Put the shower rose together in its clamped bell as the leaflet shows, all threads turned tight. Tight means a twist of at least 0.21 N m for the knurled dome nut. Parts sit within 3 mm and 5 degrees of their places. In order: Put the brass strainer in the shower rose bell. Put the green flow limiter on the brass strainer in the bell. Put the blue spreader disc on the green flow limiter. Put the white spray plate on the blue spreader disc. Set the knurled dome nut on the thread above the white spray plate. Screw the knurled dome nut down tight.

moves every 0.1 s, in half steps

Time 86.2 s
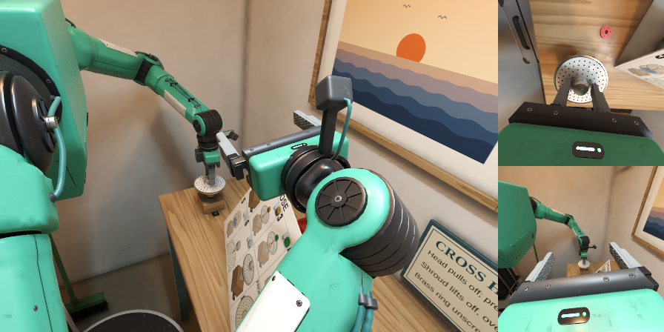C533 R504544343464507593592483537110e469599243 L469649448500600500533500405046e404572511

hold
hold
hold
L497486501498502499500
L498464499
L495440497
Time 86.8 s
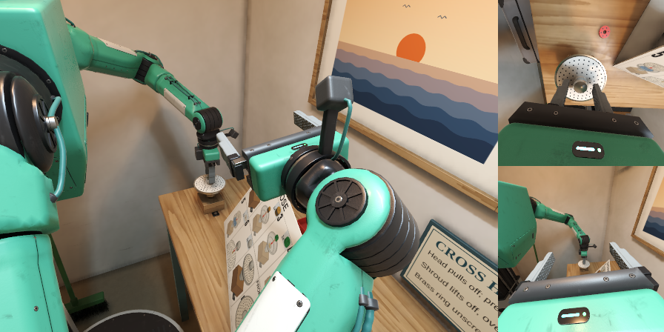C533 R504544343464507593592483537110e469599243 L469645448500600500532500405046e404570512

L491422496
L485414497
L479416496
L477430495
L481450497
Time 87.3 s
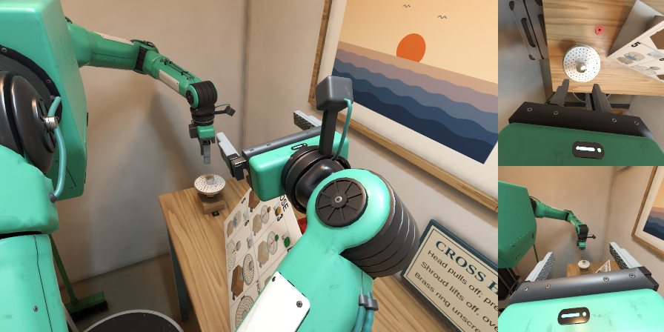C533 R504544343464507593592483537110e469599243 L466626447501600500532499405046e402562515

L488470497
L494488498
hold
L497500501
hold
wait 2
